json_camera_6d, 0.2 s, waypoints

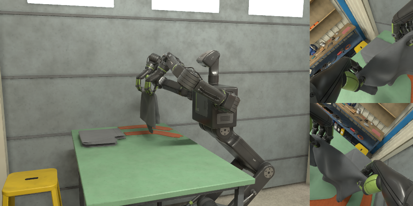R -69 -85 1888, 9 99 10, -89 13 -43, 6, tips 17 42 122, 20 64 125, 3 61 125, -13 58 122, -28 59 109. L -14 -59 1712, 4 97 24, 98 -8 18, 3, tips 17 -43 121, 21 -63 125, 4 -60 125, -13 -57 122, -28 -57 109. Base. Camera 1329, 0 -99 -16
{"right": {"position": [-0.069, -0.085, 1.888], "rotation": [0.441, 0.055, -0.896, -0.893, 0.126, -0.432], "gripper": 0.006, "thumb": [0.017, 0.042, 0.122], "index": [0.020, 0.064, 0.125], "middle": [0.003, 0.061, 0.125], "ring": [-0.013, 0.058, 0.122], "little": [-0.028, 0.059, 0.109]}, "left": {"position": [-0.014, -0.059, 1.712], "rotation": [-0.190, -0.224, 0.956, 0.981, -0.081, 0.176], "gripper": 0.003, "thumb": [0.017, -0.043, 0.121], "index": [0.021, -0.063, 0.125], "middle": [0.004, -0.060, 0.125], "ring": [-0.013, -0.057, 0.122], "little": [-0.028, -0.057, 0.109]}, "base": [0.000, 0.000, 0.000]}

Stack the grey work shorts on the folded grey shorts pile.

{"right": {"position": [-0.069, -0.086, 1.888], "rotation": [0.440, 0.055, -0.896, -0.893, 0.127, -0.431], "gripper": 0.000, "thumb": [0.020, 0.069, 0.107], "index": [0.020, 0.043, 0.117], "middle": [0.004, 0.052, 0.121], "ring": [-0.012, 0.057, 0.122], "little": [-0.028, 0.059, 0.109]}, "left": {"position": [-0.015, -0.059, 1.712], "rotation": [-0.190, -0.225, 0.956, 0.981, -0.081, 0.176], "gripper": 0.000, "thumb": [0.020, -0.069, 0.108], "index": [0.020, -0.042, 0.117], "middle": [0.004, -0.051, 0.121], "ring": [-0.013, -0.056, 0.121], "little": [-0.028, -0.057, 0.109]}, "base": [0.036, -0.034, 0.002]}
